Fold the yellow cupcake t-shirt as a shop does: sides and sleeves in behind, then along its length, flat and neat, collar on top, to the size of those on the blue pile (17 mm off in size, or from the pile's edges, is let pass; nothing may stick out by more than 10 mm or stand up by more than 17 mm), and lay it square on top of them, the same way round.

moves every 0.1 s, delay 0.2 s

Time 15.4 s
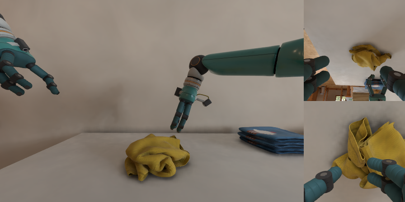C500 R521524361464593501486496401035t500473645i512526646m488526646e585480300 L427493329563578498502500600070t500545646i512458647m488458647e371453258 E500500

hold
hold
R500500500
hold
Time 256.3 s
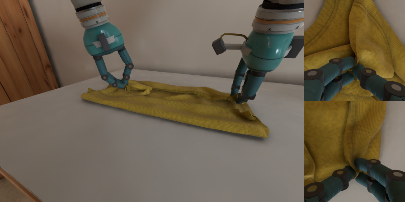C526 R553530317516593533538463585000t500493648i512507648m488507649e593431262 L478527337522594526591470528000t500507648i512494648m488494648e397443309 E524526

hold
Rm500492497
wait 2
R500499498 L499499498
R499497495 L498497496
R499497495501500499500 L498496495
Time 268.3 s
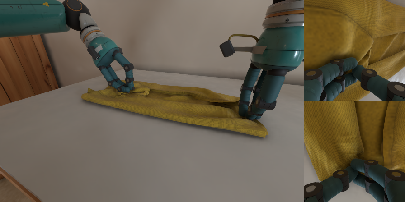C526 R549533302500600500541500591000t500496645i512503646m488504646e599436260 L483530334558577474570436468000t500506645i512496646m488498646e391492303 E524526

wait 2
L500501500
L500502500
L500503500
L500503501
L500503501
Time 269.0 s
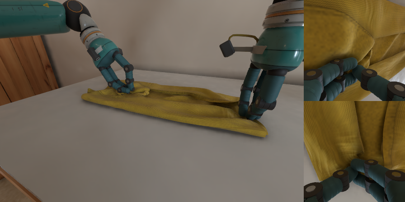C526 R549532302500600500541500591000t500496645i512503646m488504646e599436260 L483531334558577474570436468000t500506645i512496646m488498646e391492303 E524526

L500503500
L500503500
L500503500
R500503500
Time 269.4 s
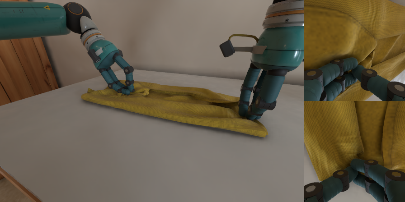C526 R549532302500600500541500591000t500496645i512503646m488504646e599436260 L483532334558577474570436468000t500506645i512496646m488498646e391493303 E524526

L501502500
hold
L500502500
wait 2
R500497499 L501496500
R500491499 L501490500
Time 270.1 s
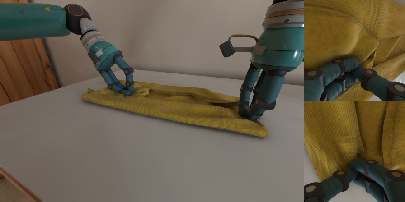C526 R549533302500600501541500591000t500496645i512503645m488504646e599436260 L483533334558577474570436468000t500506645i512497645m488498646e391493303 E524526

R500486500 L500484500
R501483500 L500482500
R501481500t500503499 L500481500
R500482500 L501481501
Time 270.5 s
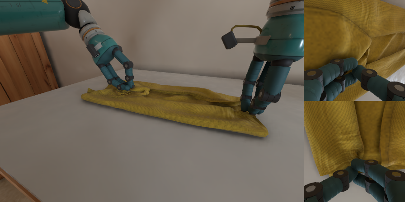C526 R550528302500600500541500591000t500496645i512504646m488504646e599434258 L483528334558577474570436468000t500506645i512496646m488498646e391491303 E524526

R500485500 L500483501
R500488500 L500487500m500502499
R500492500t500502499m500498499 L500493500t500498499m500501499
hold
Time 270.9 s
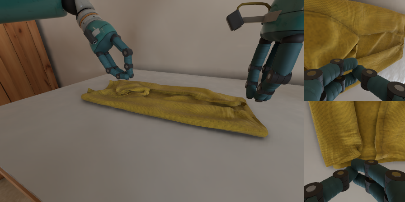C526 R550520302500600500541500591000t500496645i512504646m488504646e600431255 L483519334558577474570436468000t500506645i512496646m488498646e391487305 E524526

Ri500499500 L500500500
hold
hold
Rt500502499
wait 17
R500500499500496500500t500500499i500501500m500500499 L507497500501500502500t500500499i500499500m500500499
R500500498500492500500t500492500i500508500m500507500e499497499 L515494501502500504500t500507500i500492501m500492500
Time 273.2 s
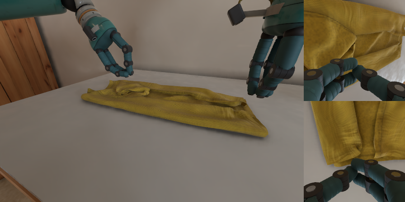C526 R550520302500600500541500591000t500496645i512504646m488505646e600430255 L483519334558577474570436468000t500506645i512496646m488497646e391487305 E524526

R500500498500489500500t500484501i500515501m500515501 L520493501503500506500t500514501i500485501m500484501
R500499498500488500500t500483501i500517501m500516501 L521493501503500507500t500516501i500484501m500483501
R500499498500487500500i500512500 L523493501503500507500
R500500497500487500500 L524493501503500508500
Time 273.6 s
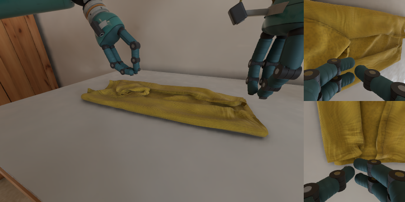C526 R550520301500600500531500595004t500489645i512510646m488510646e600430255 L488517334554581476573441467004t500512645i512490646m488491646e396486309 E524526

R500500497500486500500 L526493500504500508500m500497500
R500500497500485500500 L528494500504500508500
R499500497500484500500 L529495499504500509500
R499499497500483500500 L530496498505500510500
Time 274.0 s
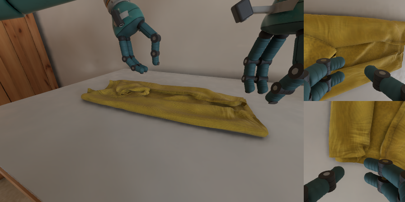C526 R550519300500600500509500600027t500477646i512521646m488521647e602431254 L500514334543588480580453464027t500523646i512479647m488479647e412484319 E524526

R500500496500482500500 L531496498505500510500
R499500496500482500500e501500499 L531497497505500510500
R499500496500482500500e499499500 L531498496505499510500
R499500496501482500500 L531499495505499510500
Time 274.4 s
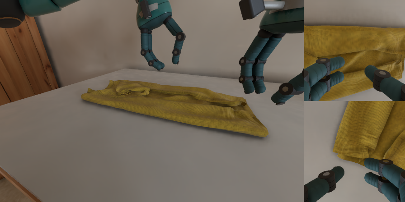C526 R549519299500600500486500599027t500477646i512522646m488522647e603432254 L511512334531594486586466461028t500523646i512478647m488478647e425482324 E524526

R499501496503482500500 L531501494504500510500
R500501496505482501500 L532502493503500509500e543487502
R500502496506483501500 L531503493503500509500e541481500
R499503496506483500500 L530505493503500509500e541484496
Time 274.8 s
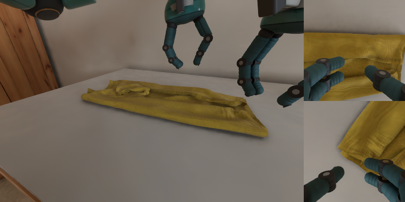C526 R549519297500600502459498591027t500477646i512522646m488522647e604432253 L525512332516598492590482460028t500523646i512478647m488478647e445478327 E524526

R499503497506483500500 L529507493503500508500e540484494
R500504497506484501500 L528509493503500508500e540486492
R500505496506485501500 L527509493503500508500
R500504496506485500500 L526509492503500508500
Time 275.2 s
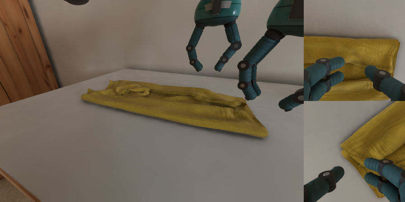C526 R549521295497599512435489575027t500477646i512522646m488522647e608433249 L539515329501600497591498460028t500523646i512478647m488478647e468469325 E524526

R500505497505486500500 L524510492503500507500
R500505498504487500500 L523511493502500506500
R500505498504488501500 L521511493502500506500
R500504497504489501500e504502495 L519510493502500506500
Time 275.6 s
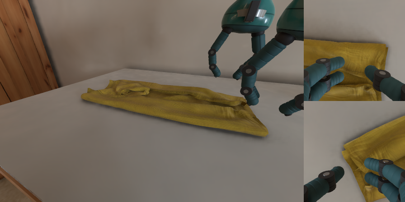C526 R548522294494598518421484560027t500477646i512522646m488522647e610434247 L549519326490600500591509460028t500523646i512478647m488478647e481468320 E524526

R500504498504490500500e503499496 L517509493502500505500
R499503499504491500500 L515508494502500504500
L509506497
hold
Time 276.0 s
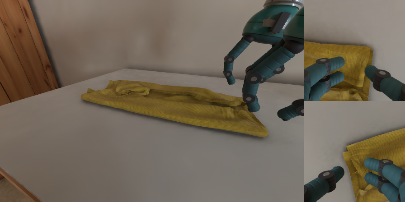C526 R548524293490597523412480544028t500477646i512522646m488522647e612435245 L557523323481598503590518460028t500523646i512478647m488478647e494468312 E524526

R500500500500500500500 L500500501500500500500
hold
hold
hold
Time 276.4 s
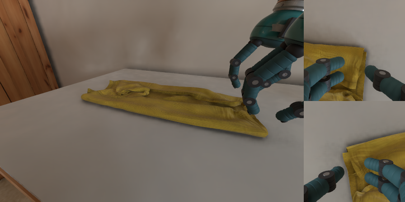C526 R548525293489596524411480540028t500477646i512522646m488522647e613436245 L559525323479598504590521460028t500523646i512478647m488478647e498468309 E524526

hold
R500502501 L500503500
R500505501 L500506500
R499508500 L501508500
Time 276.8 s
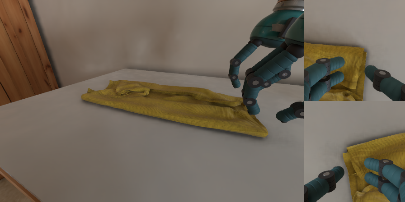C526 R548525293489596524411480540028t500477646i512522646m488522647e613436245 L559525323479598504590521460028t500523646i512478647m488478647e498468309 E524526

R499509500 L501509500
R499510500 L500510499
R500509501 L500510499
R500508501 L501508500
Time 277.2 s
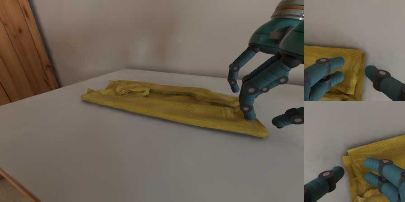C526 R548528293489596524411480540028t500477646i512522646m488522647e613438246 L559529322479598504589521460028t500523646i512478647m488478647e498470308 E524526

R500506501 L501506500
R499503500 L500504500
hold
hold
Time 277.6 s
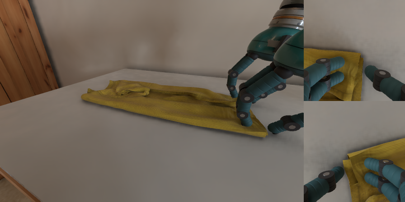C526 R548532294489596524411480540028t500477646i512522646m488522647e613440247 L560532322479598504589521460028t500523646i512478647m488478647e498472308 E524526

R500500500
hold
R500501500
R500502500 L500501500
R500502500 L500502500
R500502500 L500503500
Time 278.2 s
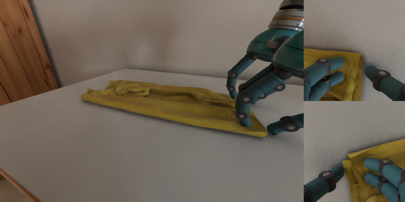C526 R548532294489596524411479540027t500477646i512522646m488522647e613440248 L560532322479598504589521460028t500523646i512478647m488478647e498472308 E524526

hold
Rt500499500 L500502500
L500502500
L500503500
hold
Rt500498501
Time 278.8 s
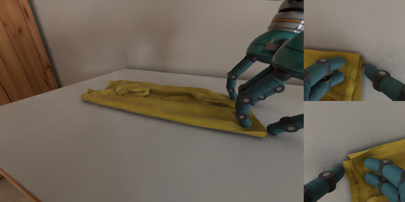C526 R548532294489596524411480540027t500478645i512522646m488522647e612441248 L560533322479598504590520460027t500522645i512478647m488478647e498472308 E524526

hold
Lt500502501
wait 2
Rt500501500i500499500m500498499 L499502501t500499500i500502499m500502499
R499502501t500505499i500496499m500495499 L498502501t500496499i500505499m500505499
R498502501t500508497i500494498m500493498 L497502502t500493498i500506498m500506498
R497501501t500508497i500494498m500493498 L496501502t500493498i500506499m500506499
R497500502t500506498i500495499 L497500501
R498500501t500502500i500498500m500498500 L498500501t500496499i500504499m500504499
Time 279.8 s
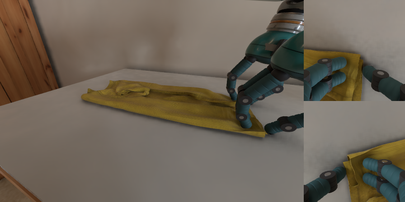C526 R547532294489596524411480540020t500481644i512519646m488518646e612441248 L559533323479598504590520460020t500519644i512482646m488482646e498473308 E524526

R498501501t500498502i500501501m500501501 L498501501t500496499i500504499m500504499
R498502501i500501501 L498502501
R498502501t500499501m500500501 L498502501t500497500m500503500
R498502501i500499500m500499500 L498502501i500502500
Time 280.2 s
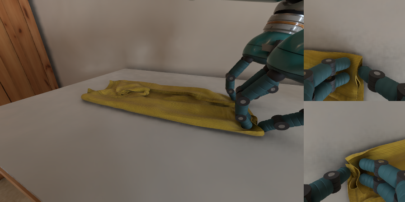C526 R546533294489596524411480540012t500486643i512515645m488514645e611441249 L558534323479598504590521460009t500513643i512487645m488487645e497473309 E524526

R497502501t500502500i500498500m500498500 L498502501t500498500i500502500m500502500
R497502501t500503500i500498500 L497503502t500498500i500503500m500502500
R498502501t500503499i500497499m500497499 Lt500498500m500502500
Rt500504499i500496499m500496499 Lt500498500i500502500m500502500
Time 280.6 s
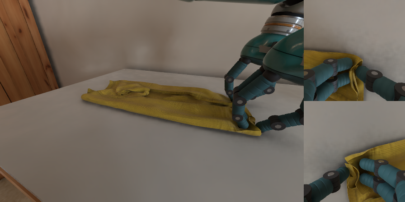C526 R545533295489596524411480540012t500485644i512515645m488514646e611441250 L557534323479598504589521460004t500510643i512489644m488489645e496473310 E524526

Rt500504499i500496499m500495499 Lt500498500i500502500m500502500
L499502501m500502500
R500501501i500498500m500498500 Lt500498500i500502500m500503500
Rt500499501i500500501m500501501 Lt500497499
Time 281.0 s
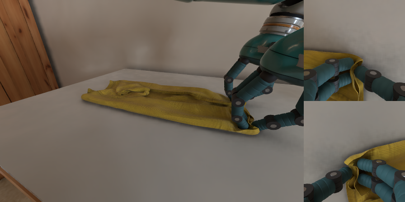C526 R545533295489596524411479540005t500489643i512512645m488511645e610442251 L557534324479598504589520460001t500509643i512491644m488491645e495473310 E524526

R500502500t500498501 Li500503499
Rt500499501 Lm500503499
Rt500500501i500499501m500499500
R501501500t500501500i500498500m500498499 L500501501i500503500
Rt500502500m500497499 Lt500497499
Rt500504499i500496499m500496499
L500502500t500496499i500503499
Rt500504499i500496499m500497499
Ri500496499m500497499
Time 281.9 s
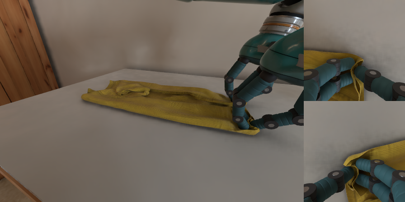C526 R545533295489596524411479540000t500492643i512510645m488508645e611442251 L557534324479598504589521460000t500509643i512492645m488493645e495473310 E524526

Rt500504499 Lm500503499
R500499500i500495499m500496499 L499499501
R498493501 L498493501
R496485501t500503499i500496499m500497499 L496485502i500504499
R494480502t500501500i500499500m500499500 L495480502t500496499
R492478503 L493478503
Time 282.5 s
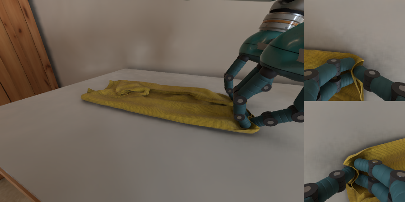C526 R544531295489596524411479540000t500492644i512508645m488507645e610441251 L556532324479598504590521460000t500508643i512493645m488493645e495473310 E524526

R490476504t500501500 L491476504
R488474504 L489474505t500496498m500503499e489476509
R486473505e489483502 L487473505i500504499m500504499e487469509
R485474505499500499500 L485474505499500499500e484475509
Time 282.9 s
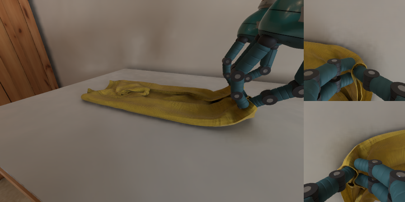C526 R540521297489596524411479540000t500492644i512508646m488507646e609436250 L553522325479598504590520460000t500507644i512493645m488493645e492468313 E524526

R486478506498500496500 L486477505498501496500e479486511
R487483506497500493500 L487482506497501494500
R488485505496500491500 L487486506495500492500
R489485505495500490500 L489485505495500490500
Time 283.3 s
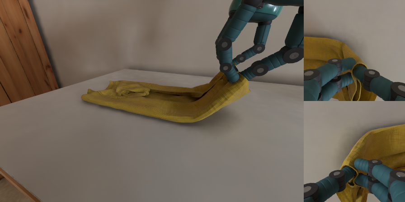C526 R534511299493597522410484541000t500492644i512508646m488507646e602429252 L547512328483599502590516459000t500508644i512494645m488494645e484457318 E524526

R489488504495500490500 L490488504495500489500
R490490504496500490500 L491491504495500490500
R492493503496500491500 L492493504496500492500t500495498
R494495503496500492500 L493495503496500493500
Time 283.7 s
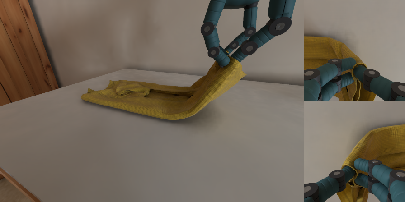C526 R530505300507598516409500541000t500492644i512508646m488507646e591424258 L542506330498600495591500459000t500508644i512494645m488494645e472457323 E524526

R495497502497500493500 L495497502497500493500
R496499501498500495500 L496498502498500494500
R498500501
hold
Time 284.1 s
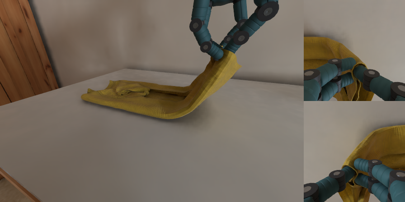C526 R527503301519598511410513541000t500492644i512508646m488507646e581422263 L540504331509599490590488459000t500508644i512494645m488494645e463458326 E524526

hold
hold
hold
Rt500503499i500498500m500497500 Lt500493497i500505498m500505498
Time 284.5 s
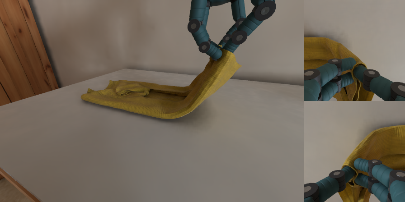C526 R527503302520598510410514541000t500492644i512508646m488507646e579422263 L540503331510599490590486459000t500508644i512494645m488494645e461459326 E524526

Rt500504498i500497499m500496499 Lt500490496i500508497m500508497
Lt500489495i500508496
Rt500505498i500497499m500496498
Ri500497499 Li500509496m500508496
Lt500489495
hold
B500502500
B500507500
B500512500
Lm500509496 B500518500
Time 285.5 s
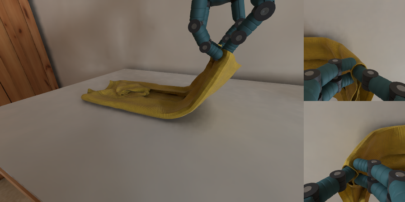C526 R527503302519598510410514541000t500492644i512507646m488507646e579422264 L540503331510599490590487459000t500506644i512494645m488494645e461459327 E524526

B500523500
R499500500 B500527500
B500530500
B500532500
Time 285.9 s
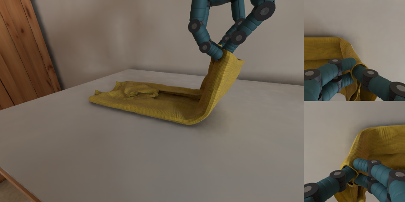C526 R527503302520598510410514541000t500492644i512507646m488506646e581422263 L540503331510599490590486459000t500506644i512494645m488494645e462458326 E524526

B500534500
B500536500
B500536500
B500535501
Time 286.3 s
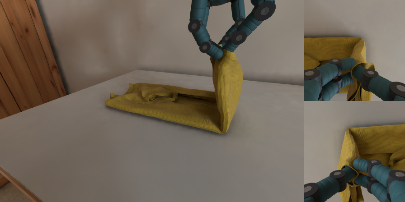C526 R527503302520598510410514541000t500493644i512507646m488506646e581422263 L540503331510599490590486459000t500506644i512494645m488494645e463458326 E524526

B500533501
B500531500
B500528500
B501524500
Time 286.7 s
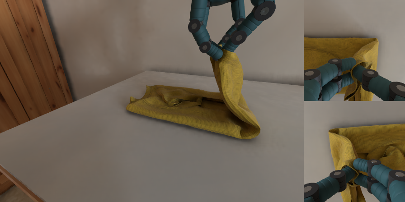C526 R527503302520598510410514541000t500493644i512507646m488506646e581422263 L540503331510599490590486459000t500506644i512494645m488494645e463458326 E524526

B501519500
B500514500
B500509500
hold
